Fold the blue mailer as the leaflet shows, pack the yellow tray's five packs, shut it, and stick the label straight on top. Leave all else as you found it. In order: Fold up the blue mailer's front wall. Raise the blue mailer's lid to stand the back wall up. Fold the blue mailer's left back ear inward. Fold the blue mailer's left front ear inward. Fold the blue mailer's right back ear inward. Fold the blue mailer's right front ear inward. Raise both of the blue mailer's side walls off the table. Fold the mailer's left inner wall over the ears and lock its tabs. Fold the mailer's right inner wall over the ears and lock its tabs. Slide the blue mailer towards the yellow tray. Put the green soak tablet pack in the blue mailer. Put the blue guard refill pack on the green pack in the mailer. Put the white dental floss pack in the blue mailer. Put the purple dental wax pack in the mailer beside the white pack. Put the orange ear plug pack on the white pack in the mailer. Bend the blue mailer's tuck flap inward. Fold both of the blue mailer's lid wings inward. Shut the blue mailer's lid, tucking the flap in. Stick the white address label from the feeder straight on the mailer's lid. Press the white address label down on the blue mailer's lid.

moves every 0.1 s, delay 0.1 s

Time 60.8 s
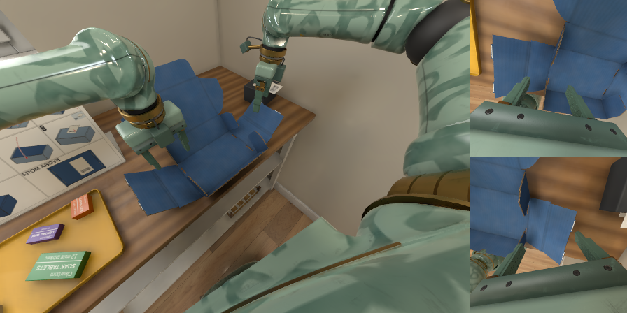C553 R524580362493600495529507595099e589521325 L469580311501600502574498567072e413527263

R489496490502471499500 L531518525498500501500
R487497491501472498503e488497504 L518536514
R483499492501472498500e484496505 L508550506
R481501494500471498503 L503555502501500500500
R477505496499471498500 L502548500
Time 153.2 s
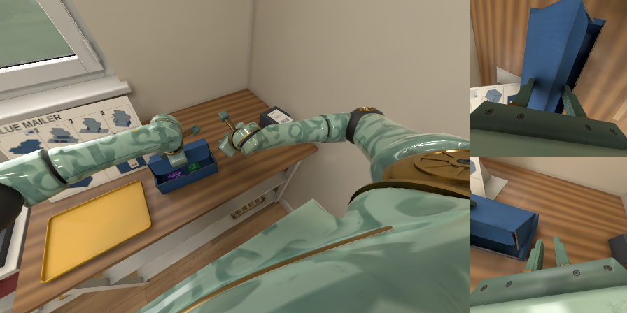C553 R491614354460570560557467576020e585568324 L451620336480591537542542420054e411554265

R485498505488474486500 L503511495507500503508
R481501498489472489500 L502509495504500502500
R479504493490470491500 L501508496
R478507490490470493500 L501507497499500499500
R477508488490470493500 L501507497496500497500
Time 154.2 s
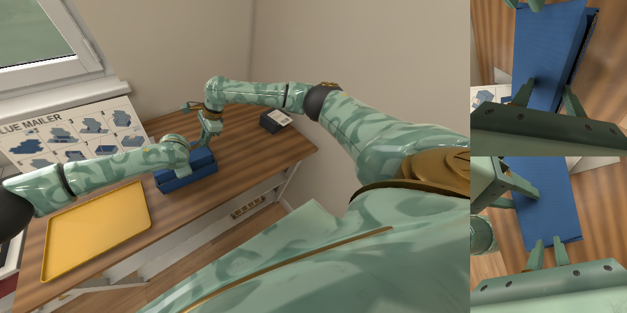C553 R472618351467594489455495589020e558559333 L453627333478589541541546422055e412559264

L500500500
hold
hold
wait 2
R501500501
hold
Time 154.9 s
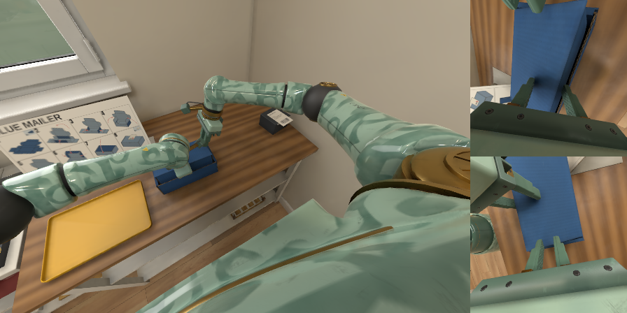C553 R472618351467594488455495589020e558559333 L453628333479589540541546421055e412559264

R500500500
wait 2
R496505499
R492510499500501500500
R491511499
R492510499 L500500500500500500505
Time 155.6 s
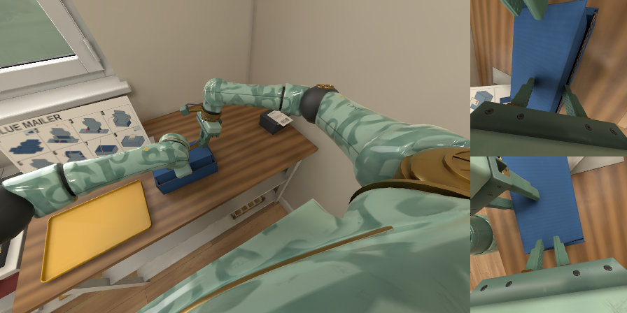C553 R470620351467594488456495589020e556561333 L453628333479589540541546421055e412559264

R496509498 L499500501
R499507498 L499498501
L501489496
R501502499 L503479492
R501506498 L499470489502499501500e488479498
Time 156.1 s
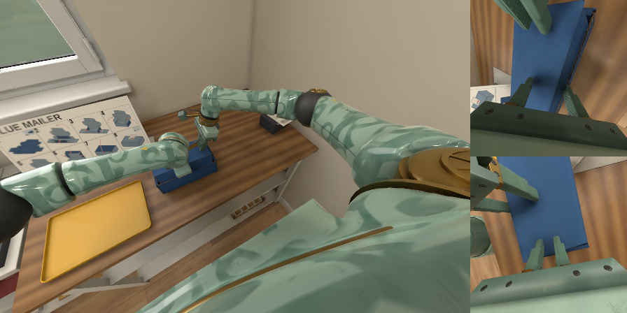C553 R468624351467594488456495590020e554563332 L452626333479589540541546421060e411558264

R502511497 L493465490505497502492
R502512496 L488470500513494504500
R502512497 L486479511521490505485
R501511498 L488492515525489506500
R501509499 L490502514526489507479
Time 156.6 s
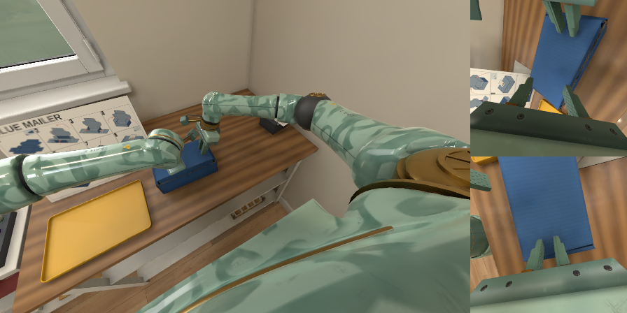C553 R469629349467594488456495590020e554565332 L448611332470578555545562436060e406550262

R501508499 L491510512526489508500
R500506499 L491515510526489507493
R500504500 L493517508526489507500e523536500
R500499500 L494517506525490507500e526535499
R501485500 L497511503516494504500
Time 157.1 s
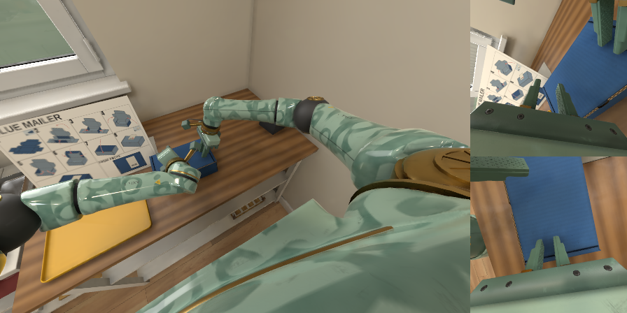C553 R469633349467594488456495590020e554567331 L443617339447537576544589488032e416569262

R502470498500500500496
R508464492499496500500 L501500498501500501500
R516467485498491501493e520483505
R526472477497485502500e527485503 L500500500
R534479470495480502491
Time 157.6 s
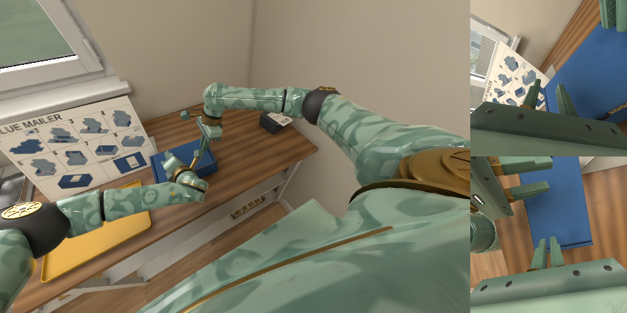C553 R472619346467593486451496587009e560560333 L442619339443528577542591498032e418572262

R539493466494478502500
R539507466495479501500
R525508479497487501500
R509503492
hold
